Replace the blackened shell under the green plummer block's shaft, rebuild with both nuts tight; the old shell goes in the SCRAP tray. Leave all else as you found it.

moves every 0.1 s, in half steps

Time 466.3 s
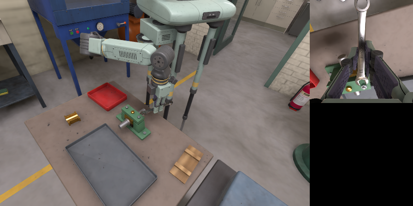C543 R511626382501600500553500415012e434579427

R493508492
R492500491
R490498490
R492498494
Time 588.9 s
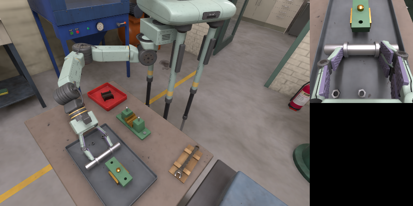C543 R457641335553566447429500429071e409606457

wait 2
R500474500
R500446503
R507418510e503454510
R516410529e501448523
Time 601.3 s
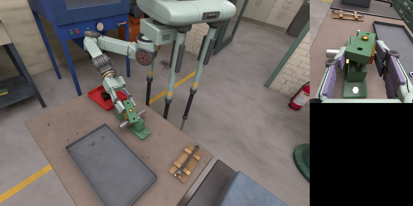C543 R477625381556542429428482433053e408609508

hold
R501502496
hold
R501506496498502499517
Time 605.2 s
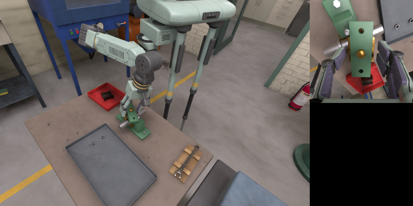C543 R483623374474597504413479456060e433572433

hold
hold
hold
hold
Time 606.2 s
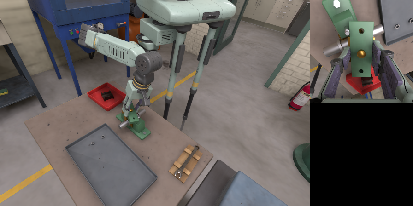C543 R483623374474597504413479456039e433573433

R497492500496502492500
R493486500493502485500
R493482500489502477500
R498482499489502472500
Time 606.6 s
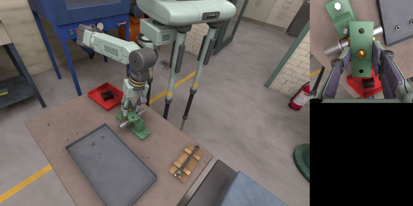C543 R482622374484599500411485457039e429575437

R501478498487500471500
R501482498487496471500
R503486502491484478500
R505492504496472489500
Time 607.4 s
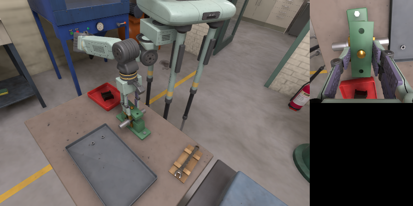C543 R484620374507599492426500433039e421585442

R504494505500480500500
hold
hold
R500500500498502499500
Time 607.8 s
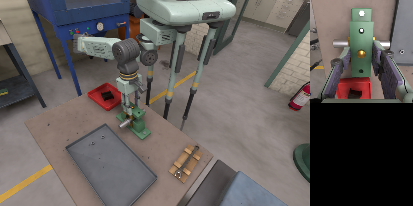C543 R484620375508599493432500426039e421586442

R500508500
R500512503
R502508501
R499502502
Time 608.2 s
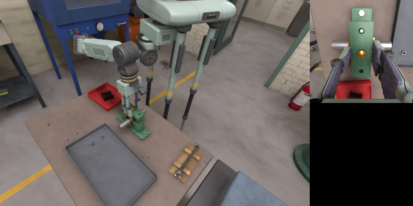C543 R485623375508599492432500427039e420588442

hold
hold
R502494501
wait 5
R502504501
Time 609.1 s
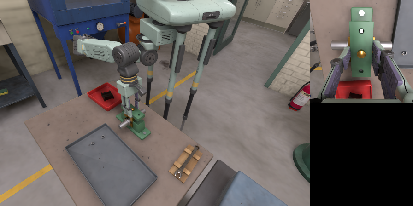C543 R485623375508599493432500427039e420588442

R502514501
R502518501
R500514500
R500504500
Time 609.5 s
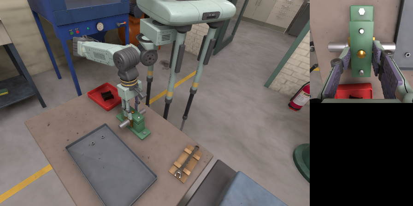C543 R484627375508599493432500427039e419590442

hold
hold
R502502501498500499516
hold
hold
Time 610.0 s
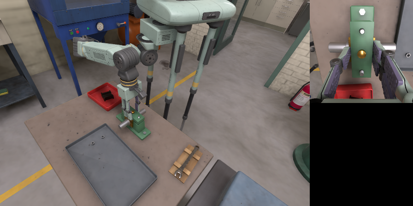C543 R485627375509599493432500427044e419590442

hold
hold
hold
hold
hold
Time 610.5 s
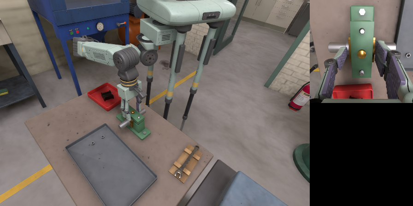C543 R485627375509599492432500427056e419590443

R500476500
R497452498502500501469
R484440488500506503500
R467450478502514504500e511476496
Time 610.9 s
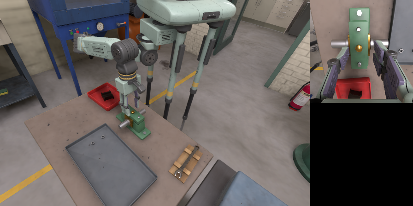C543 R483618374507599492430500429044e420586442

R440486463505522504500
R420524451506530505500
R410550444508534506500
R412552445508534506500
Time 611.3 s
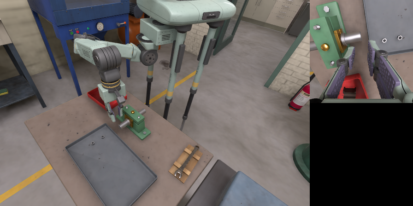C543 R466623364503600497416501445025e421586441

R418556450506530505500
R429558458504526505500
R454556471502518504500
R479546487500508503500
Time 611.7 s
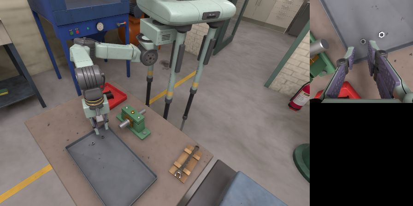C543 R454634356501600500409501459025e421590439

R495528496
hold
hold
hold
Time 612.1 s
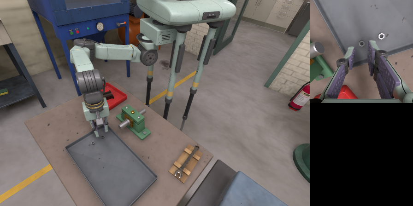C543 R454637356500600500409500459025e420592439

R500516500
R500530500
R500534500
R500528500
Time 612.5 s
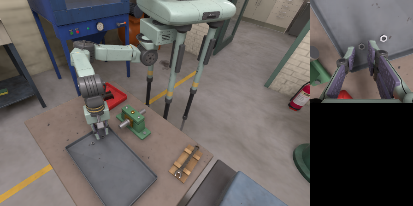C543 R454642356500600500409500459025e420594439

R500522500
R500518500
R500512500
hold
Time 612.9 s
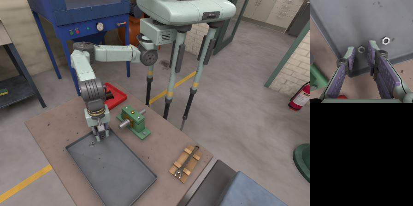C543 R454645356500600500409500459025e419596439

hold
R500500500500500500483
hold
hold
hold
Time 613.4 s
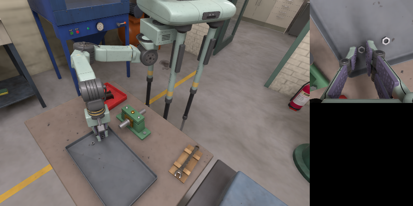C543 R454645356500600500409500459014e419596439

hold
hold
hold
hold
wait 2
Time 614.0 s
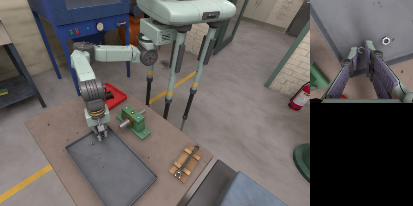C543 R454645356500600500409500459012e419596439

R503478502500490500500
R507456508500476500500
R514454515500452500500
R520464520500428500500
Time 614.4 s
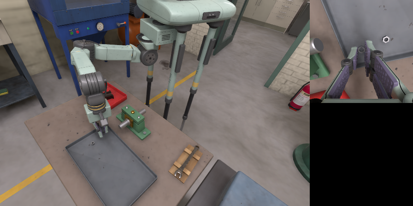C543 R455639358500600499417500444012e419593439

R522470524502414501500e501478508
R524472525502412501500e502472511
R525472526500414500500e500486507
R527472525501412498500e498494506
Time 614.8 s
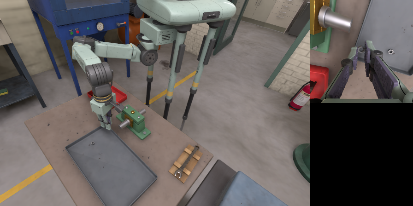C543 R460633363500600500465499406012e419590441

R524472525501412498500e502476511
R524472525500412500500e503476510
R524472525500414500500
R524472525500412500500
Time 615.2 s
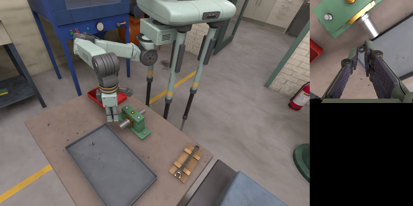C543 R465627367500600499519499402012e419587443

R525472523503410500500e504484505
R524472525502412501500e505476506
R524472525500414500500e502488504
R524472525500412500500e501500498
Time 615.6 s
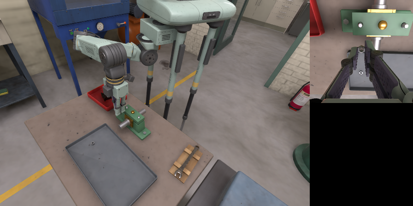C543 R470621373500600499579500438012e420584444

R524474525501414498500e505484504
R527472525502410501500e506482502
R525476523500412500500
R522488524500416500500e501506496
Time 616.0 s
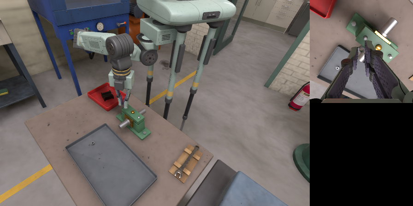C543 R475615378500600500600500496012e421583444

R517510517501438498500e498496506
R512522511500460500500e497498508
R504520505500482500500e496506502
R499510502e497506500
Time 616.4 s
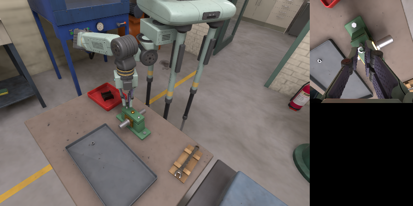C543 R478618381500600500596500528012e420583445

R500502500
hold
R500502500
R498510499
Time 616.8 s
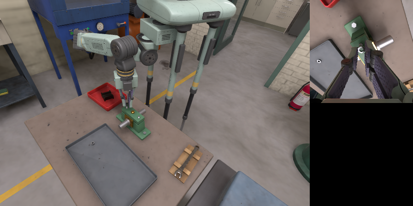C543 R478619381500600500596500528012e420583445

R498518499
R500520500
R500518500
hold
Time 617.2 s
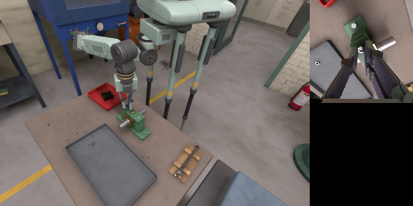C543 R478622381500600500596500528012e419585445

hold
hold
R500502500500548500500
R497502500500596500500
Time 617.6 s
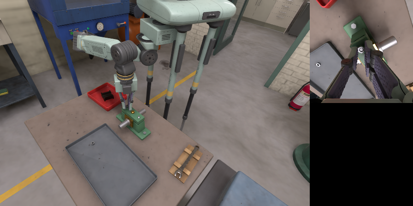C543 R478623381500600500599500516012e419584446

R497502500500620500500
R496502502500624500500
R498502503501624498500e504476515
R498502503500624500500e499498504
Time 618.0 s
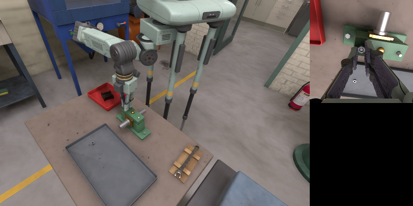C543 R477623381500600500576500435012e420576450

R499502504500622500500e499498504
R499502504500622500500e498502503
R502502504500620500500e501494506
R502502504500624500500e499500502
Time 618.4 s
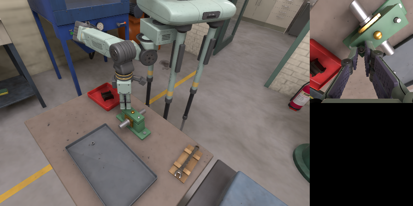C543 R476623382500600500499500400012e420576451

R502502504500622500500e497510498
R503502502500622500500e499502502
R503502502500622500500e500502500
R506502502500622500500e500498500
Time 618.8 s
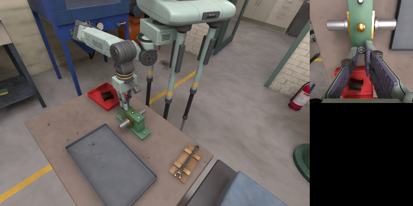C543 R477623382500600500423500436012e420576451

R504502501500624500500e500500500
R504502501500622500500e498506496
R506502499500622500500e501500498
R506502499500622500500e501502496
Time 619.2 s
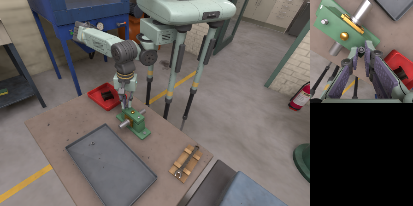C543 R478623383500600500402500519012e420576451

R504502498500622500500e500508493
R504502498500622500500e501500496
R502502497500622500500e501502496
R502502497500622500500e502498497
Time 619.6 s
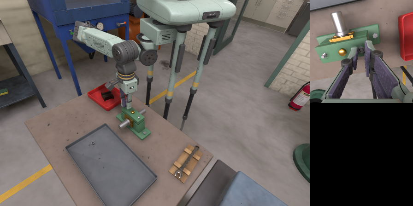C543 R478623382500600500452500588012e420576450

R501502496500622500500e502500497
R501502496500616500500
R500502497500576500500
hold
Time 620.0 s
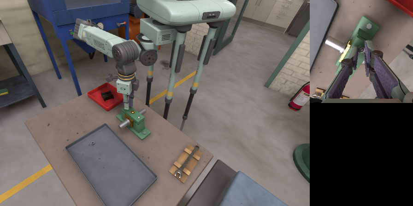C543 R478623381500600500524500597012e422573451

hold
R500502500500500500500
hold
R500502500500500500510
R500502500500498500509
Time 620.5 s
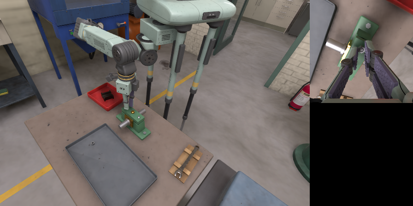C543 R478623381500600500527500596012e422573451

hold
hold
R500498500500492500500
R497494500500452500500e489528492
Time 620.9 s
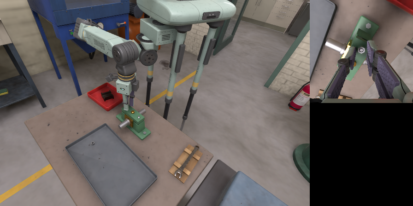C543 R478623381500600500524500597021e422573451

R493492502500408500500
R494494501500384500500
R497498500500380500500
R500500500500378500500e495528486
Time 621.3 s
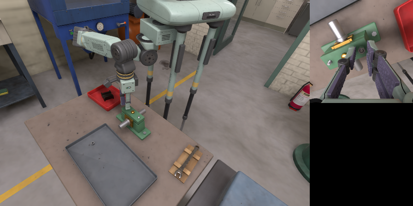C543 R477622382500600500452500588021e419582447

R500500500500378500500e497518490
R500500500500378500500e501500498
R500500500500378500500e500506497
R500500500500378500500e500500500
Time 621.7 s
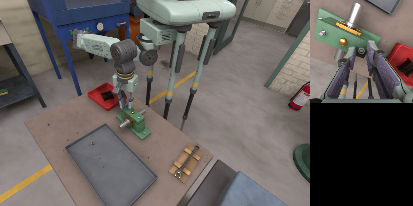C543 R477622382500600500402500521021e419584446

R500500500500376500500e501500498
R500500500500378500500e502494501
R500500500500378500500e502494501
R500500500500378500500e500500500
